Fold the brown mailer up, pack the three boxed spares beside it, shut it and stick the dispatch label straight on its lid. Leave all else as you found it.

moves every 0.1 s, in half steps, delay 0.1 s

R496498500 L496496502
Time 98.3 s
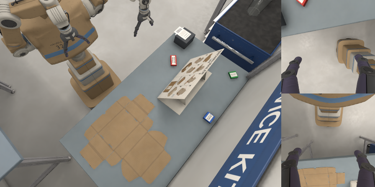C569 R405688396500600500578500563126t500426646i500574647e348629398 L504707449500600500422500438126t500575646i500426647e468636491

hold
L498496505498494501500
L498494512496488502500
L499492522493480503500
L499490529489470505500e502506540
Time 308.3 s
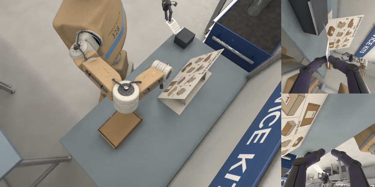C569 R526708363506587549401500513013t500485646i500515647e478627292 L550721480514531406526407474000t500506645i500495646e495654545

B471458491
B469454489
B466451488
B464449488
B464449488
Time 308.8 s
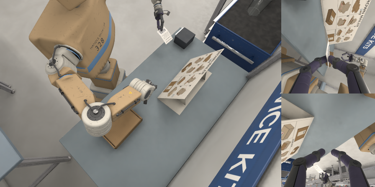C569 R506708342508587549401500516013t500485646i500515647e458627275 L533721458511531405526407473000t500506645i500495646e482654527

B463446488
B462446487
B463448487
B464448488
B466451489
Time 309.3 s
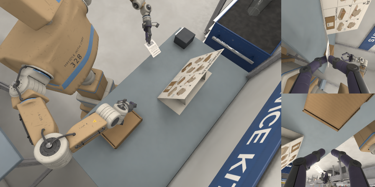C569 R474708313511587549402500521013t500485646i500515647e421627246 L508721427506531405524407471000t500506645i500495646e458654497

B468455489
B471458490
B474462491
B477467492
B481472494
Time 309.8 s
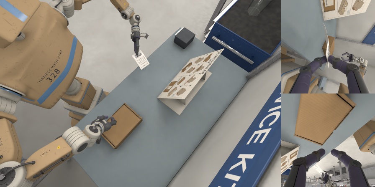C569 R451708293512587548403500525013t500485646i500515647e396627229 L488721406503531405523407470000t500506645i500495646e442654478

B485478495
B489484496
B494491498
hold
hold
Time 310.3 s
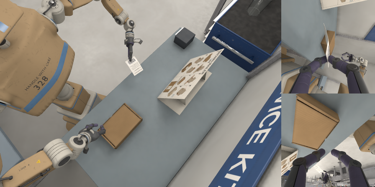C569 R441708285513587548403500526013t500485646i500515647e388627223 L480721397501531405523407470000t500506645i500495646e437654471

hold
hold
hold
hold
hold
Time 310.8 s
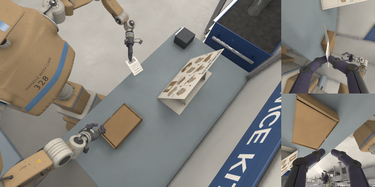C569 R441708285513587548403500526013t500485646i500515647e388627223 L481721398501531405523407470000t500506645i500495646e437654471

hold
L489486460503498501500
L479476418503496503500
L473472399503496503500
L473474401503494503500
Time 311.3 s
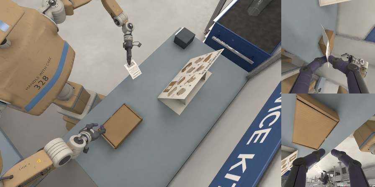C569 R442708285513587548403500526013t500485646i500515647e388627223 L478718384503532405525408469000t500506645i500495646e438652471

L474476403505494503500
L475480405505496503500
L475480401503496501500
L476482403503494501500e540508455
L476484403503494503500
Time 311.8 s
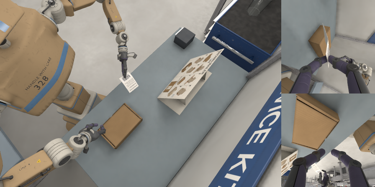C569 R442708285513587548403500526013t500485646i500515647e388627223 L472713358506535407529410468000t500506645i500495646e446653463

L478484402503494503500
L477486400503494503500
L477486400503494503500
L478488402503494503500e540512417
L478492404503494501500
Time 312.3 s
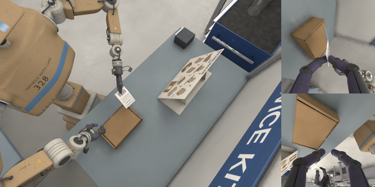C569 R442708285513587548403500526013t500485646i500515647e388627223 L467711334509538408533412467000t500506645i500495646e454656450

L479496399503494501500
L478502404505494503500
L474508403
L473516406503496501500e506522403
L470522409e496528400
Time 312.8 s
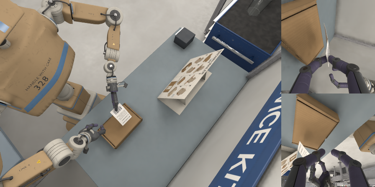C569 R441708285513587548403500526013t500485646i500515647e388627223 L461712308512541409536413466000t500506645i500495646e461660426

L471524419e490526413
L482516451
L493504485
hold
hold
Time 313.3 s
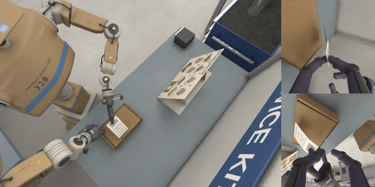C569 R441708285513587548403500526013t500485646i500515647e388627223 L457716293513541410537414466000t500506645i500495646e460665408

hold
hold
L497500505
hold
hold
hold
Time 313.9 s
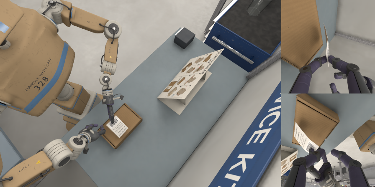C569 R441708285513587548403500526013t500485646i500515647e388627223 L457717294513541410537414465000t500506645i500495646e459666409

R532522487498520501500 L497524505
R564550472498542501500 L496550508500498500500
R577566472498552501500 L493554511504498505500
R578568482499550498500 L489542512508500510500
R580568501501542497500 L487536513513500513500
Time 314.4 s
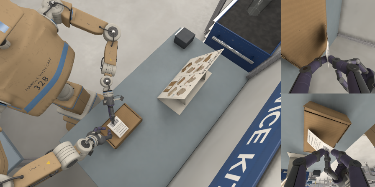C569 R455719280525587542415499552013t500485646i500515647e394636226 L456726295512544411539415464000t500506645i500495646e457671408

R577562514501532497500 L491526509513500513500
R549554515499520498500 L496512508507500508500
R515544508 L497502505503500503500
R499532503
R496524501
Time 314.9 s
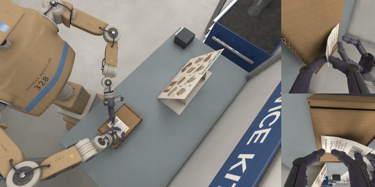C569 R468733281533587537426499567013t500485646i500515647e401645233 L455732297509550414545421458000t500506645i500495646e457671407

R496516501 L500496500
R499514503 L502498499
R497512503 L504498499
L505498496t500488494i500517491
Lt500496498i500506497
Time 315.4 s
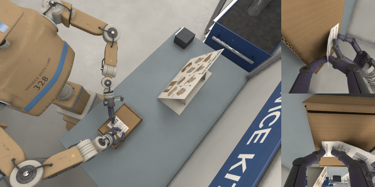C569 R468736281534586537427500568012t500486645i500514647e401648234 L455731296509551414545421458000t500506645i500495646e457671407

Rt500498501 Lt500501500i500499500
Lt500503500i500497500
Lt500505500i500495500
L499498503t500511500i500488500
Lt500508500i500488500
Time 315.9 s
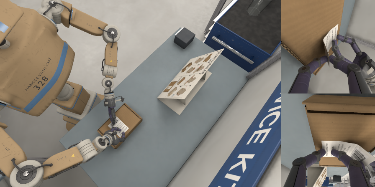C569 R469736281535586537427500568012t500486645i500514646e401648234 L455731295509551414545421458003t500510645i500491646e457671406

Li500488500
Rt500497502 Lt500501500
hold
hold
Rt500496502 Li500500501
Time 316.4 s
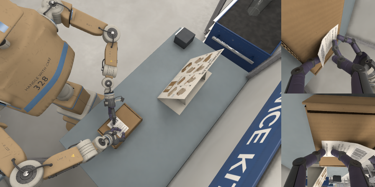C569 R469736281535586537427501568012t500486645i500514646e401648234 L455732296509551414545421458023t500517646i500478646e457671406

Li500502500
Li500503500
Rt500495502 Li500503500
Li500503500
Li500503500
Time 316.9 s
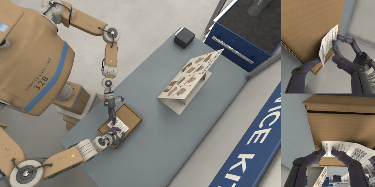C569 R469736281535586537427501568012t500486646i500514646e401648234 L455732296509551414545421458021t500517646i500480646e457671406

Li500503500
Ri500501501
Rt500495503 Li500502500
Rt500494503
hold
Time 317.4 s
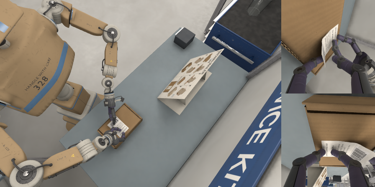C569 R468736281535586537427501568012t500486646i500514647e401648234 L455732296509551414545421458017t500517646i500483646e457671406

Ri500501500
hold
L497494503
Rt500493502 L494492506
L494492506i500499501
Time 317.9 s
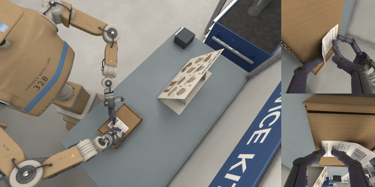C569 R469736281535586537427501568012t500486646i500515647e401648234 L455731296509551414545421458017t500517646i500484646e457670407

L494494506
Rt500493503 L490494508i500499500
Rt500493503 L489496510
Rt500492503 L491496511i500500499
L492494509
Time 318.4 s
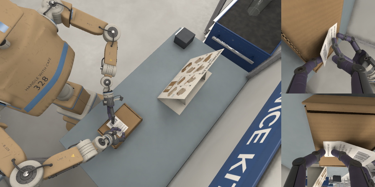C569 R468736281535586537427501568013t500485646i500515647e401648234 L454730297509551414545421458018t500517646i500483647e457670408

L492494507
Rt500493503 L492496507
L491496509
L489492512i500500499
Ri500499500 L489492512
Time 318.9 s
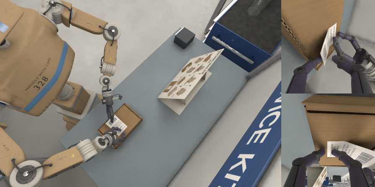C569 R468736281535586537427501568013t500485646i500515647e401648234 L452730299509551414545421458018t500517646i500483647e458670409

Rt500492503 L489494512
L492496509
Rt500493503 Li500501499
hold
hold
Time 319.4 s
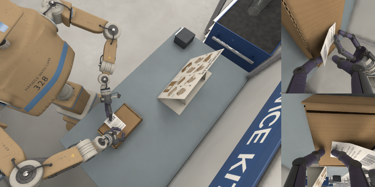C569 R468736281534586537427500568013t500485646i500515646e401648234 L450729300509551414545421458018t500517646i500483646e458670411

R496496501e506492504 Lt500496500i500504500
R496480501t500502502i500496501
R498466501500504500500t500507499i500495500 L499496503
R494462500500506500500t500512498i500495500 Lt500496500i500504500
R494474500500504500500t500510498i500494500 Lt500496500i500504500
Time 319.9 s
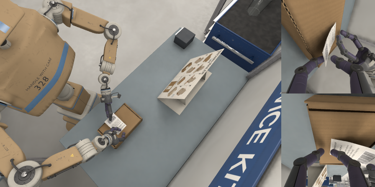C569 R468732281535587536428500569007t500487647i500511647e400644232 L451729301509551414545421458010t500513646i500487646e458670411

Ri500495500 Li500504500
Ri500495500 Lt500496500i500504500
Rt500504498i500494497 Lt500496500i500504500
Rt500505498i500493497 L502490499i500504500
L504484494t500497500i500504500
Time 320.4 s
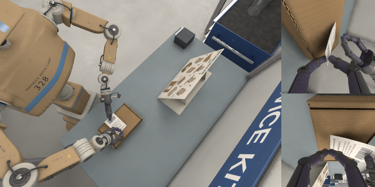C569 R468730280535587536428500570000t500494646i500507647e400643232 L450729301509551414545421458000t500508646i500492646e458670411

L513488487t500498499i500504498
L519498481t500495497i500508496
L518508484500504500500t500492496i500512494
Rt500504498i500495497 L511514490500506500500
L504516499500506500500
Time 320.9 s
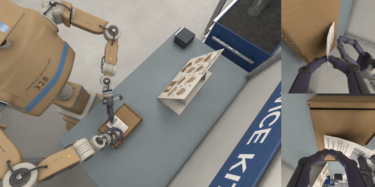C569 R468730280535587536428500570000t500494646i500507647e400643232 L454728297508551414545421458000t500507645i500493646e458669408

Ri500495498 L497516505
Rt500503498
Ri500495498
hold
L498498501
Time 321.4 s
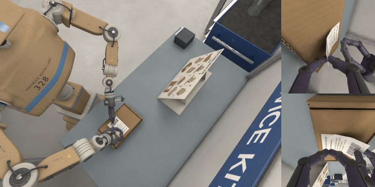C569 R468730280535587536428500570000t500495646i500508647e400643232 L454731296505551414544421456000t500506645i500494646e457670407

Rt500503499
hold
hold
R497498505i500496498 L498496501
Rt500503498
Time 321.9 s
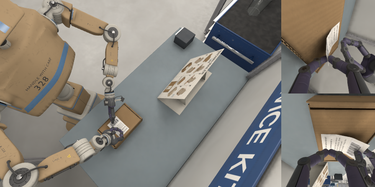C569 R468730280535587536428500570000t500494646i500507647e400643232 L454732296505551414544421457000t500506645i500494646e457670407

hold
hold
Rt500502499
R497500503 L494498502
R496510506500498500500 L491498503
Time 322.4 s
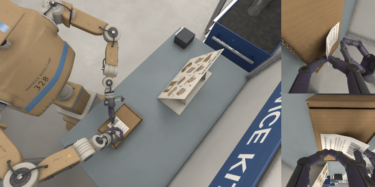C569 R468730281535587536428500570000t500494645i500507646e400643232 L454731296506551414544421457000t500506645i500494646e457670407

R496518508 L491498503
R497520505500498500500
R497518503 L497496503
R496514501
R498512501
